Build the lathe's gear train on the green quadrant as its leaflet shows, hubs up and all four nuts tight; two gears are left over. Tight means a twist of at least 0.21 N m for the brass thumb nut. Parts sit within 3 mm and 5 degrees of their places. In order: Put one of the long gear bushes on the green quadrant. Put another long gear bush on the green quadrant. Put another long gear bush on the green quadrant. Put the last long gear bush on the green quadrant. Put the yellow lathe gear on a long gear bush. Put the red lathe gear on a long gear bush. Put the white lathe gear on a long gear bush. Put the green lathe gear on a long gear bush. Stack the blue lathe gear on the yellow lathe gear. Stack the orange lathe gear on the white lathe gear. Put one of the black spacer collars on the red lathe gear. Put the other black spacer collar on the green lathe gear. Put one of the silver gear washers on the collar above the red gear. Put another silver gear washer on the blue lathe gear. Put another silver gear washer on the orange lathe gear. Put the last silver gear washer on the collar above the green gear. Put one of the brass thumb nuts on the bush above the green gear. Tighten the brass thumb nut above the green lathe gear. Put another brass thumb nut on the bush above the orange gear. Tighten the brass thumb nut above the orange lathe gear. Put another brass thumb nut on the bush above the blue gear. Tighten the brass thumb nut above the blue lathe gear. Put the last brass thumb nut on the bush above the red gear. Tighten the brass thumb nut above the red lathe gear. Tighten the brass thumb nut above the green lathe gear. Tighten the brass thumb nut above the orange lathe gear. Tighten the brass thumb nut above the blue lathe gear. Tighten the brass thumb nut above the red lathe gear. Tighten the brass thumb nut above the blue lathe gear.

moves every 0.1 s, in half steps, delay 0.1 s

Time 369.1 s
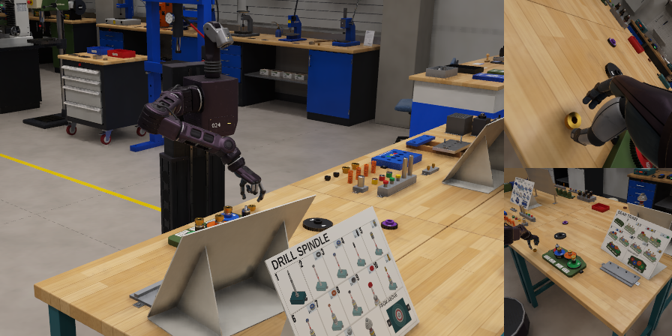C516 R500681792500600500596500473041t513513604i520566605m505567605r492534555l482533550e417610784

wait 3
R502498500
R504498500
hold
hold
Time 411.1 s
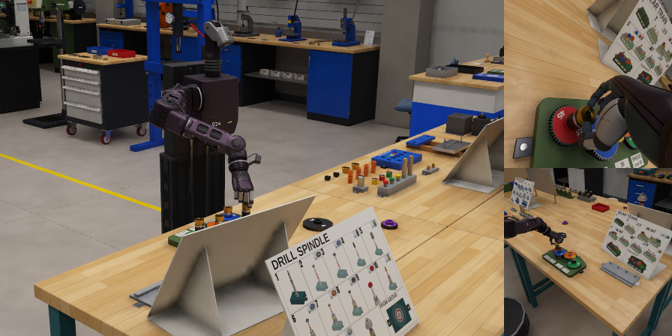C516 R497673747500600500528500404013t509522590i515557592m505538553r492535548l482533544e426606784

R496504502500514500500
R496504502500516500500
R498504502500516500500
R498504502500514500500
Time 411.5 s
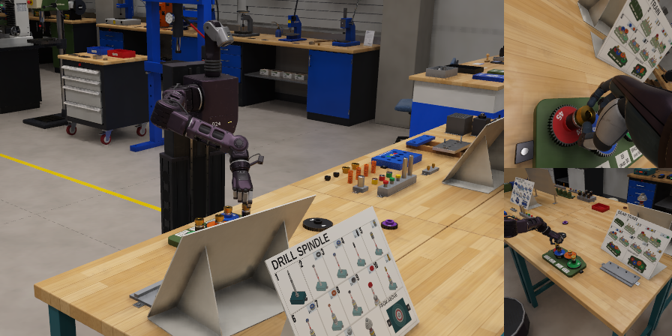C516 R496673747501600500519499402013t509522590i516557592m505538553r491536547l482534543e428607783

R498504502500514500500t510519492l500501500
R498504502500514500500
R500506502500514500500
R502506504500514502500e516496501
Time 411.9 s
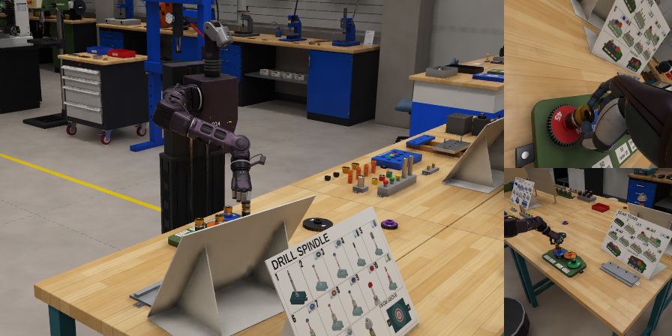C516 R496673747501600499511499401013t510522590i515556592m505538553r491536547l482535543e430607783

R502506504502516502500
R502506504502524500500t510519491
R502506504500524500500e524498501
hold
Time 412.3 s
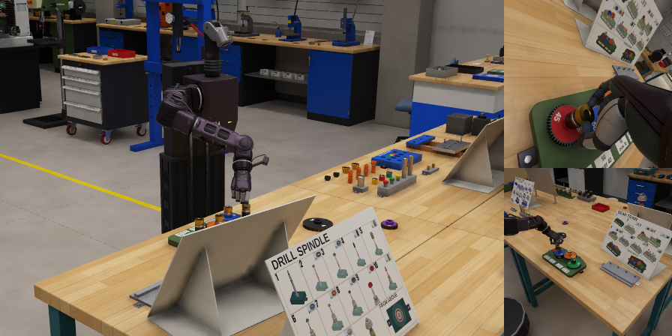C516 R496673747500600500498500400013t510522590i515557591m505538553r491536547l482535543e432606784

R502504502500506500500
R502500502500500500500
Rt511519491
R502500502
